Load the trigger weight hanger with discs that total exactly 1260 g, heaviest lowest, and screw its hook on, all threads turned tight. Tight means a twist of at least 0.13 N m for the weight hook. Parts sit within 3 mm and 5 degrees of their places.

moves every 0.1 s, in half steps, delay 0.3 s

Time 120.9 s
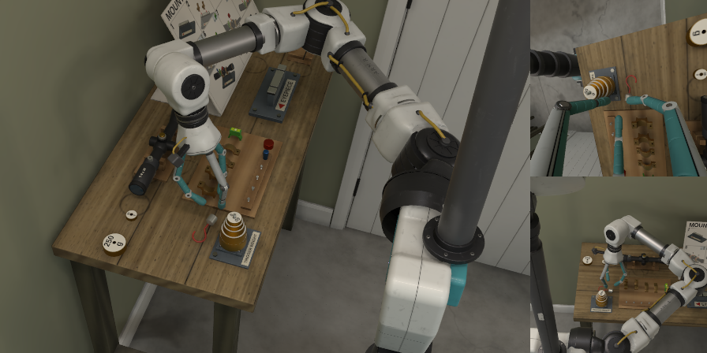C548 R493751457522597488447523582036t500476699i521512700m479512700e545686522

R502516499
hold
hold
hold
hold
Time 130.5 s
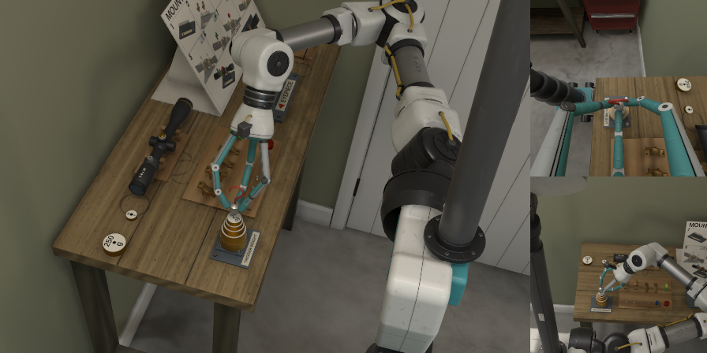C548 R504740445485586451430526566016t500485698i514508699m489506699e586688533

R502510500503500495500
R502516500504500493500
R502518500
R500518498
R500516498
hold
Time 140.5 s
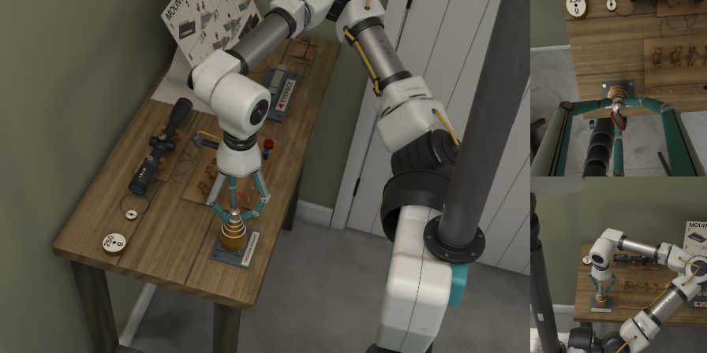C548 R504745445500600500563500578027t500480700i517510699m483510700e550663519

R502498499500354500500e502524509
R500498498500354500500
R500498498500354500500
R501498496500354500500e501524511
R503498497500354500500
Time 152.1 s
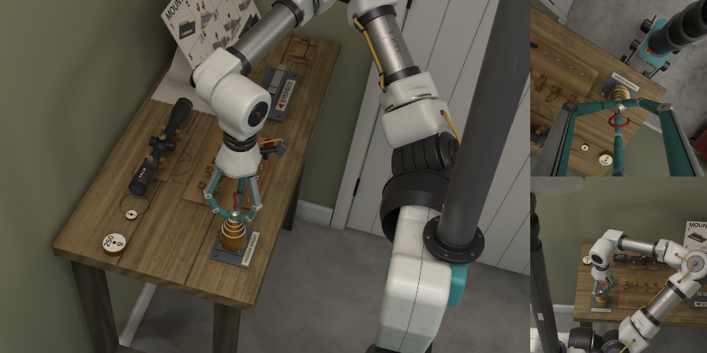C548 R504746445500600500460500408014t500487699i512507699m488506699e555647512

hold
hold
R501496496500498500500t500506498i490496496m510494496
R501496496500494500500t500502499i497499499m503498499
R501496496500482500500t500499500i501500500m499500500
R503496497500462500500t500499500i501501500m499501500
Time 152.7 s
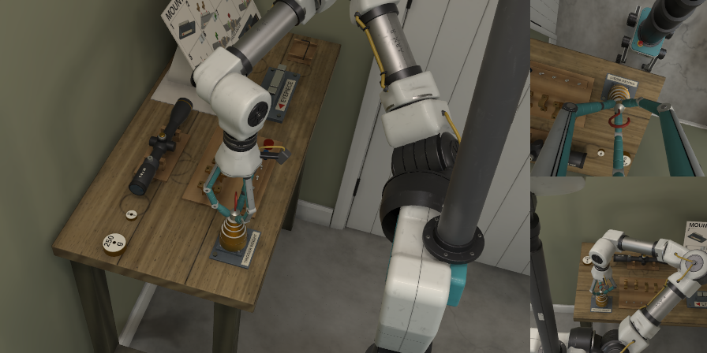C548 R504746445500600500450500413014t500487699i512507699m488506699e555645511

R503496497500426500500t500499500i502501500m499501500
R502498499502394500500t500498500i502501500m499502500e497530520
R500498498502370500500t500497500i502501500m498502500
R500498498502358500500
R501498496500354500500t500498500i501501500m498501500e495538519
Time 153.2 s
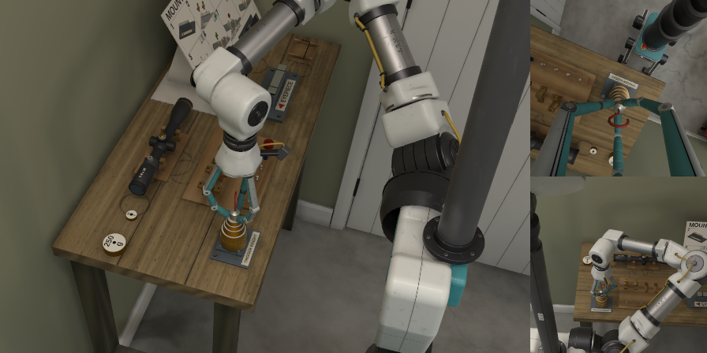C548 R504746444500600500473500404019t500485699i514508699m486507700e555648513

R500498498500352500500m499501500
R500498498500352500500i501501501
R500498498500350500500t500499501e498534516
R501498496500352500500
R500498498500352500500t500499500
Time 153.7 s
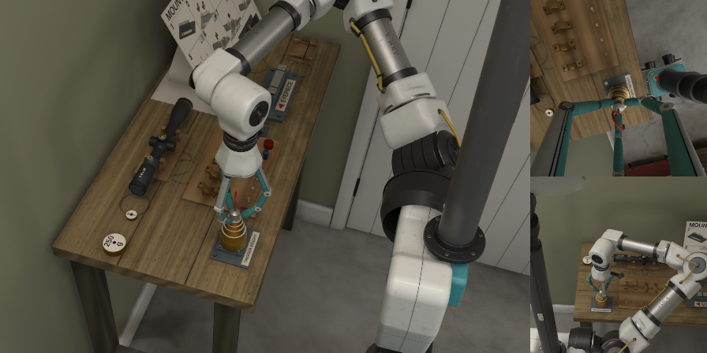C548 R504746445500600500564500423025t500481699i516509699m483509700e553655516

R503498497500352500500e499528512
R500498498502352500500
R501498496500350500500
R501498496500350500500e499532514
R502498499500352500500
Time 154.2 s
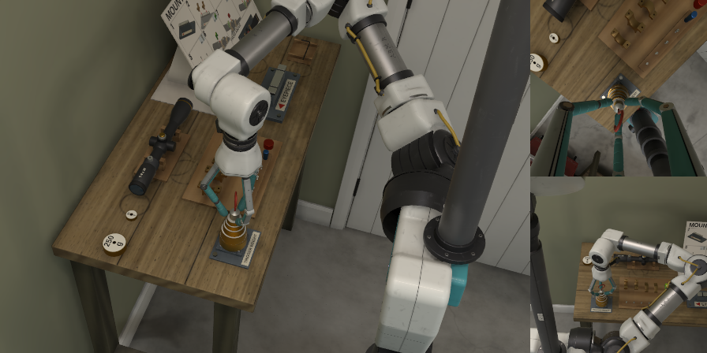C548 R504746445500600500599500513026t500480699i517510700m483509700e551660518

R502498499500352500500e501524511
R502498499500352500500
R501498496500352500500
R500498498500352500500e501526511
R500498498500352500500
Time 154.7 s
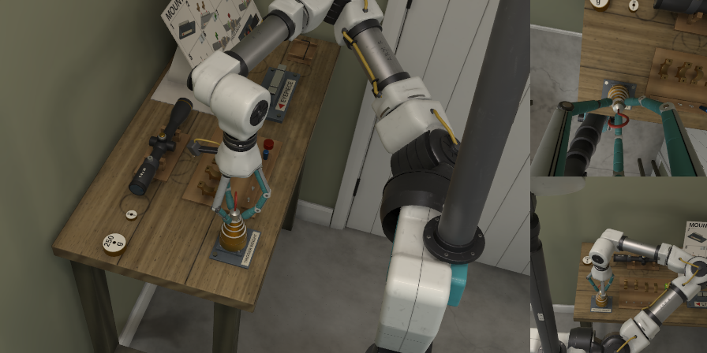C548 R504746445500600500542500591026t500480699i517510700m483509700e550665520

R500498498500350500500e502522509
R501498496500350500500
R501498496500350500500
R501498496500352500500e500520506
R501498496500352500500
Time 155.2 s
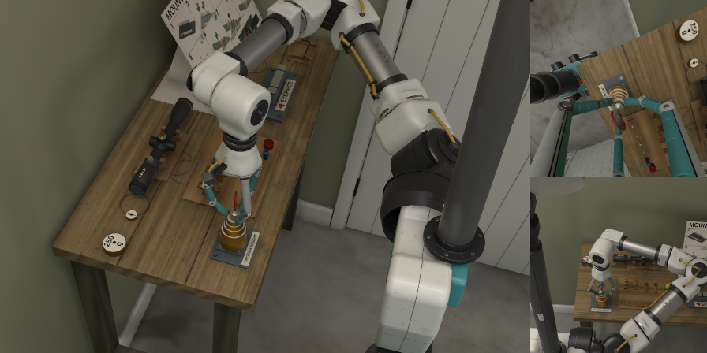C548 R504746445500600500445500584026t500480699i517510700m483509700e549670521

R502498499500352500500t500502501i497498500m503499500
R503498497500352500500t500504501i495497500m505498500e502520507
R500498498500358500500t500505500i495497500m505497500
R500498498502398500500t500503499i498498499m502499499
R501498496502446500500t500506498i493496497m507496497
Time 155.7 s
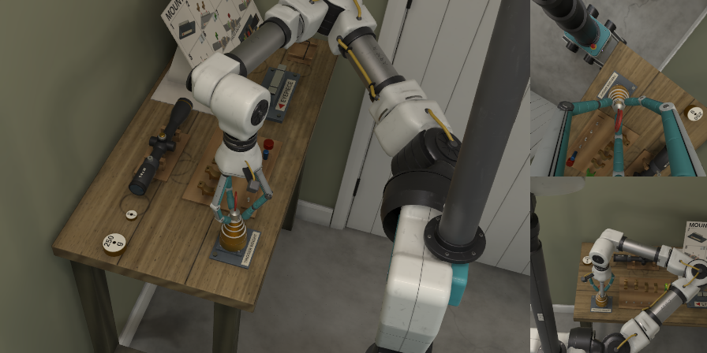C548 R504746445500600500400500498024t500481700i515509700m484509700e548674521

R503498497500496500500t500509497i488492495m512493495
R503496497500536500500t500507498i490493496m509495497
R503496497500576500500i492493497e511492505
R503496497500610500500
R503496497500632500500i491494497
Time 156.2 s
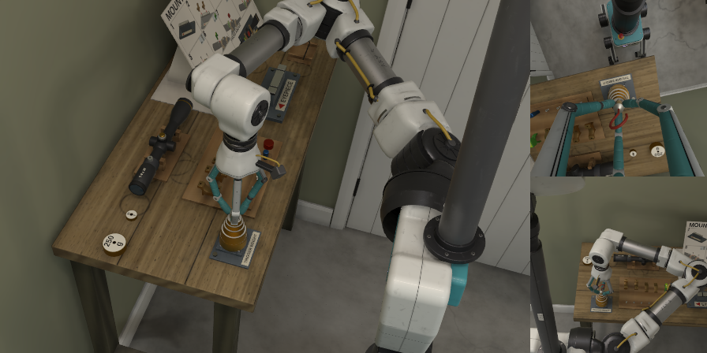C548 R504746445500600500413500450015t500486699i511508699m488507699e547675521

R503496497500642500500t500507498i490494496m508493497e514484503
R503498497500646500500t500508497i489493495m510492496
R501498496500648500500t500509497i487492495m511491496e511480499
R501498496500648500500t500506498i491494496m507494497
R501496496500648500500t500506498i490493496m508493497e513478499
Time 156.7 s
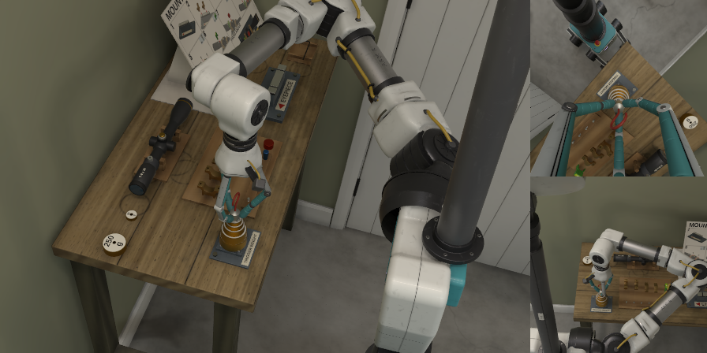C548 R504746445500600500403500525015t500486699i512508699m489507699e548672521

R501496496500648500500i491494497m507493497
R501496496500648500500
R501496496500648500500e513482499
R501496496501648502500
R501496496502648500500
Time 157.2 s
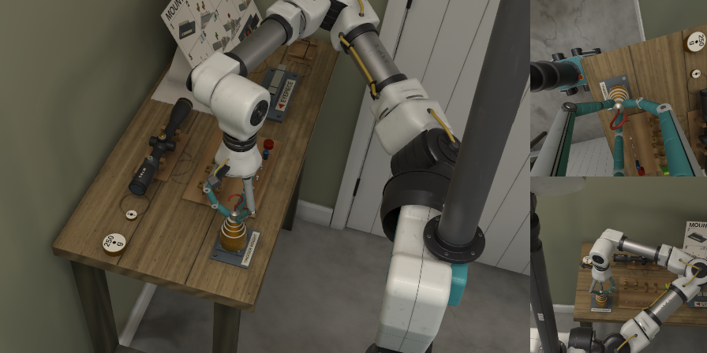C548 R504746445500600500469500595015t500486699i512508699m489507699e549668520

R501496496500648500500t500507498i490493496m509493496e513478497
R500498498500648500500t500506498i491494496m507493497
R500498498500648502500
R500498498502648500500e511478497
R500498498500648500500
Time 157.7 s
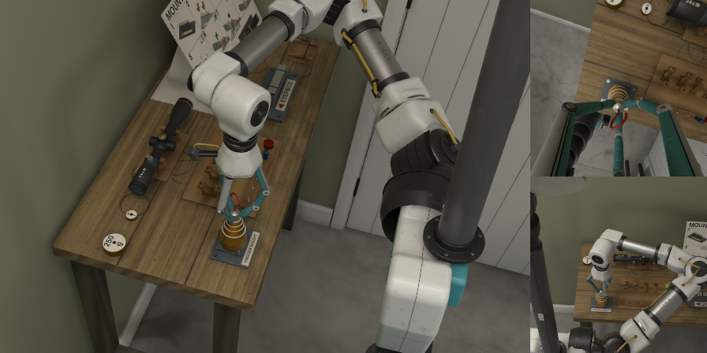C548 R504746444500600500564500577015t500486699i512508699m489507699e550663519

R500496498500648500500
R500496498500648500500e514474493
R500496498500648500500i492494497
R500496498500648500500t500508497i491493496m509493496
R500498498500648500500t500507498i491494497
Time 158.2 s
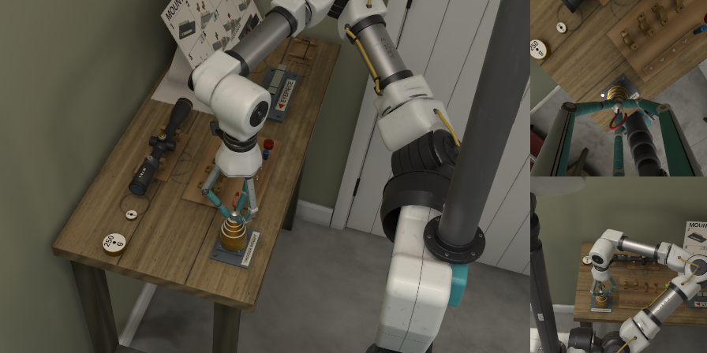C548 R504746445500600500599500488015t500486699i511507699m488507699e552658518

R500498498500648500500t500508498i489493496m510492496e513472491
R500496498502648500500t500507498i491494496m508493496
R502496499502648500500t500508498i489493496m509492496
R502498499500648500500t500507498i491493497m508493497e514468487
R502498499500640500500t500508498i489493496m509492496
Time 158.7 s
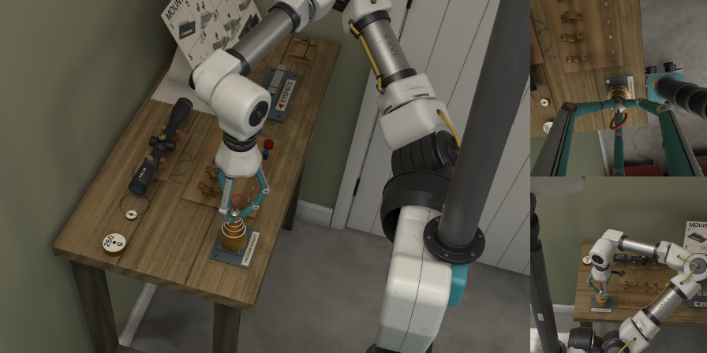C548 R504746444500600499543500410014t500486699i511507699m489507699e553652515

R502496499500604500500t500507498i491493497m508493497
Rt500508498i489493496m509492496
Rt500507497i491493496m508492496
Rt500506498i492494497m507493497
hold
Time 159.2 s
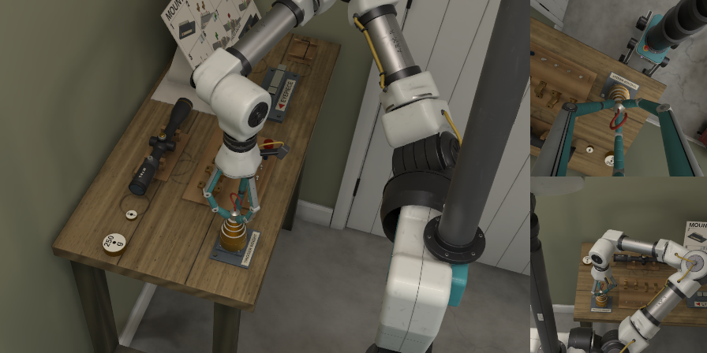C548 R504746445500600500456500410014t500486699i511507700m489507699e555646512

Rt500507498i490493496m509492496
Rt500506498i492494497m507494497
Rt500502499i497498499m502498499
R502498499500496500500t500499500i501500500m499500500
R502498499500482500500t500499500i501501500m499501500
R503498497500464500500t500498500i502501500m498501500
R501498496500428500500t500497500i502501500m498501500
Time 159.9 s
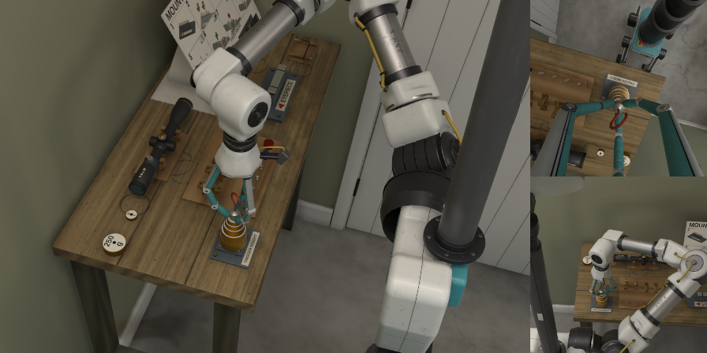C548 R504746445500600500451500413016t500485699i512508700m488507699e555646512

R501498496500396500500t500497500i503501500m497501500e496528516
R500498498500374500500i503501500
R500498498502364500500t500499500m498501500
R500498498502360500500t500499500e496534517
R500498498500358500500
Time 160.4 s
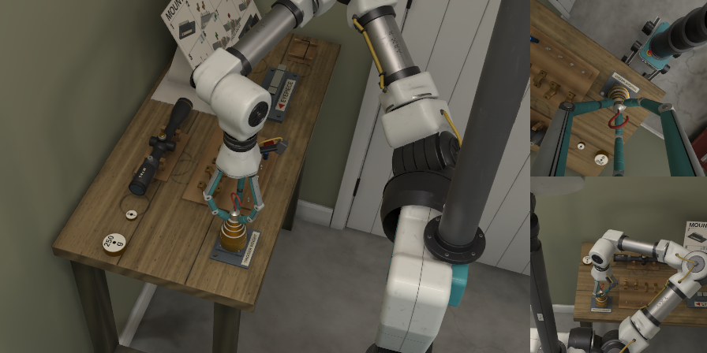C548 R504746445500600500498500400024t500482699i516510700m484509699e554650514

R501498496500358500500e498532516
R501498496500358500500
R501498496500358500500
R501498496500356500500e497532514
R500498498500356500500
